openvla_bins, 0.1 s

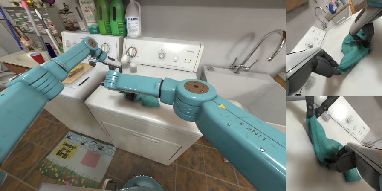R -67 12 581, 0 70 72, 57 -59 57, 0, tips 16 38 125, 21 51 126, 8 52 126. L -166 -123 626, 0 69 72, -94 25 -24, 0, tips 18 -37 125, 21 -52 126, 6 -43 123. Base. Camera 1357, 0 -70 -72

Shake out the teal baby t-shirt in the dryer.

129 127 127 128 127 127 0 128 128 128 128 128 128 128 128 128 128 127 127 128 128 128 0 128 128 128 128 128 128 128 128 128 128 128 128
